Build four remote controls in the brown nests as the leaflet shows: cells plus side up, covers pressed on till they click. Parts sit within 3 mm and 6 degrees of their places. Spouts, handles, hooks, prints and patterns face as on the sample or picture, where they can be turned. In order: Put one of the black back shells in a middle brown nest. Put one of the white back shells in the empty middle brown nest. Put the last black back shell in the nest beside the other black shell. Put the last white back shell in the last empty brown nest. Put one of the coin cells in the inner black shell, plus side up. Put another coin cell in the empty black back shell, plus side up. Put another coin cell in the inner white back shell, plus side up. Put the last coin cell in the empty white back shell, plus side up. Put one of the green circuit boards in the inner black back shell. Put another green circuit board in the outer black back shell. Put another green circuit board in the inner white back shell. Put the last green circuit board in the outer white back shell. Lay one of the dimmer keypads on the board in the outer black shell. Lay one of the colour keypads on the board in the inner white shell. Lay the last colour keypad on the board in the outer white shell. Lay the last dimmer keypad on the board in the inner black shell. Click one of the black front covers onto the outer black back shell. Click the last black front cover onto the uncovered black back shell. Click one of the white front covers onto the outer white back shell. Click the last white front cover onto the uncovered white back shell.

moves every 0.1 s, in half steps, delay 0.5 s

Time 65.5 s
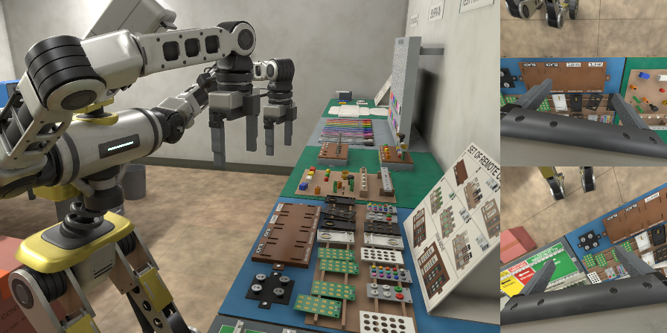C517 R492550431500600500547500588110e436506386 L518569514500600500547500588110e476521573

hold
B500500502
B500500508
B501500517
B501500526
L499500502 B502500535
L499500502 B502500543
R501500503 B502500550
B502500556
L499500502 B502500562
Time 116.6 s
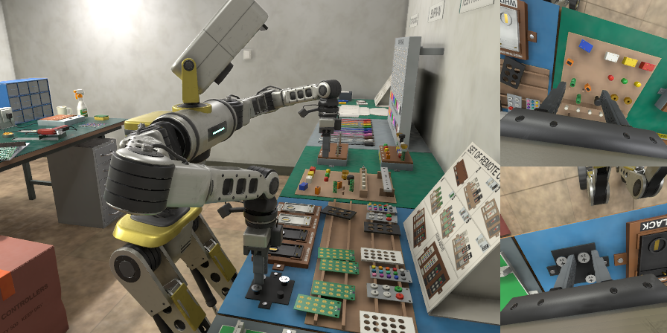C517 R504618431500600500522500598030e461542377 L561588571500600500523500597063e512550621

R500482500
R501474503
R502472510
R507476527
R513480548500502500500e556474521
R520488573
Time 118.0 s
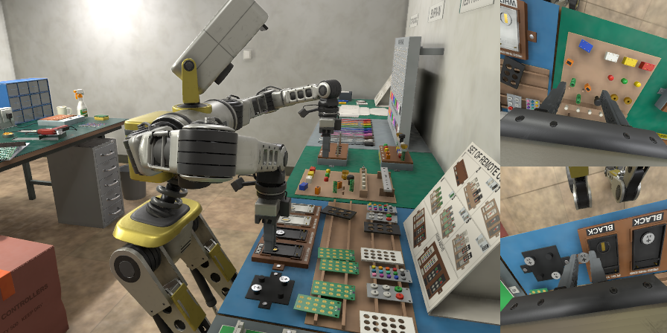C517 R510611454499600500524501597021e484535387 L561588571500600500523500597063e512550621

R500502500
hold
hold
hold
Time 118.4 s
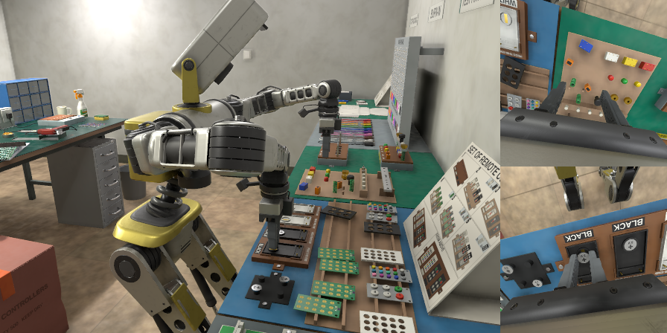C517 R512615461500600500525500597021e494536395 L561588571500600500523500597063e512550621

R500504500
R498508499
R498508499
R500504500500500500506
hold
R500500500
hold
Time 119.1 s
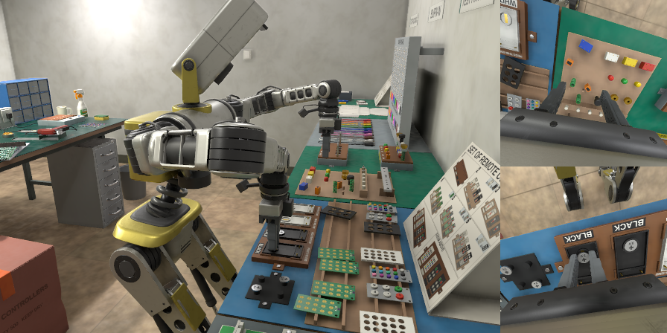C517 R512616461500600500525500597021e495537395 L561588571500600500523500597063e512550621

hold
R500496500
R500492500
hold
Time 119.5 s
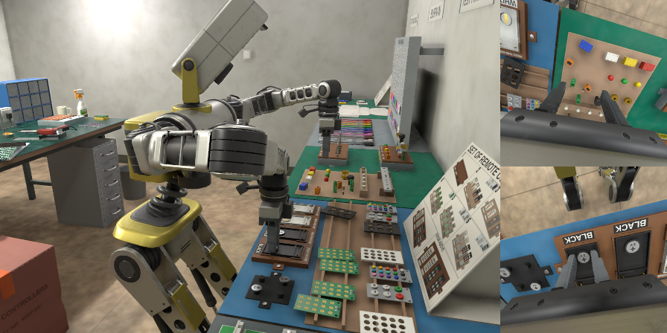C517 R512617461500600500525500597027e495537395 L561588571500600500523500597063e512550621

hold
hold
R500500500500500500486
hold
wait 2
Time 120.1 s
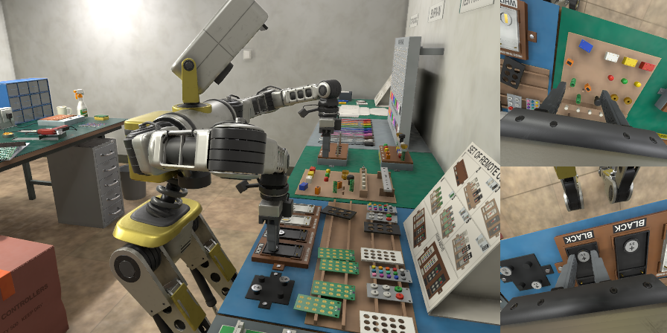C517 R512616461500600500525500597027e494537395 L561588571500600500523500597063e512550621

R502502501
R502506501
R500510500
R498512499
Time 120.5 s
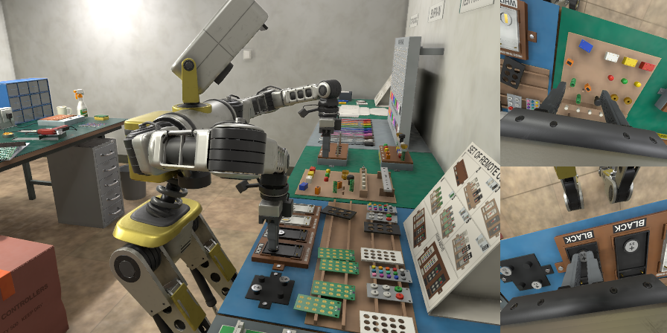C517 R512616461500600500525500597013e494537395 L561588571500600500523500597063e512550621

R498516499
R498518499
R498520499
hold
hold
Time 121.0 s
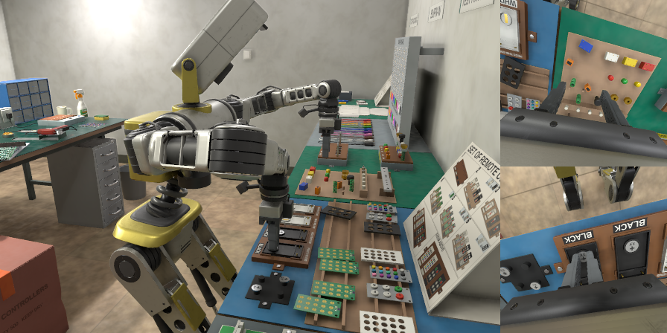C517 R512616461500600500525500597013e495537396 L561588571500600500523500597063e512550621

R498510499
R499500497
R497488497
R497476492500500500517
R495472473
R489478451
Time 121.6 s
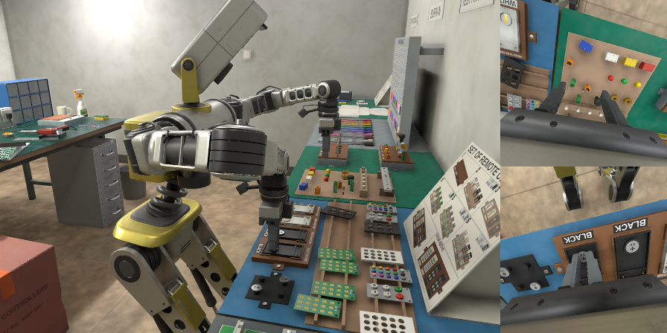C517 R512617461500600500525500597013e495538396 L561588571500600500523500597063e512550621

R480484427
R475490410500502500500e398500439
R474498398
R474506394
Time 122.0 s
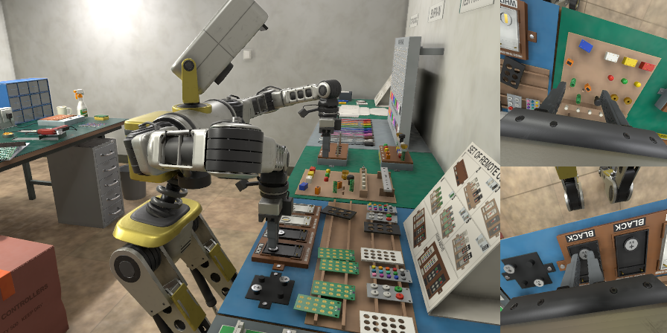C517 R512613460500600500525500597029e493536395 L561588571500600500523500597063e512550621

R475514401
R477518415
R486514443
R492508470499502502500
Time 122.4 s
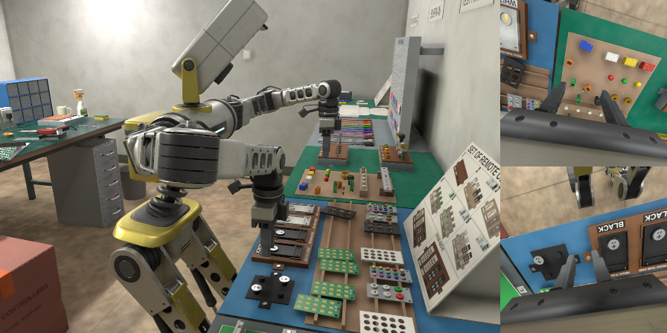C517 R507610443500600500526500597030e477536384 L561588571500600500523500597063e512550621

R497502488
hold
hold
R502500501
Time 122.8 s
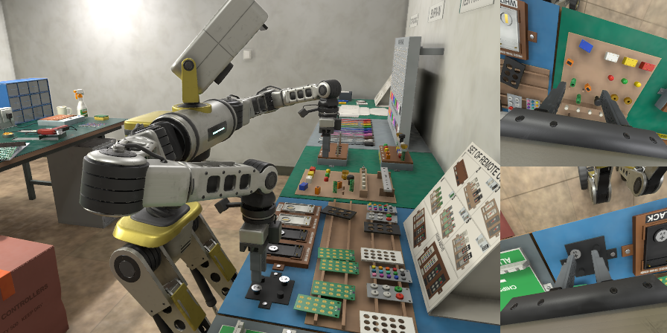C517 R502613424500600501526499597030e453542375 L561588571500600500523500597063e512550621

hold
hold
R500508500500498500500
R500514500
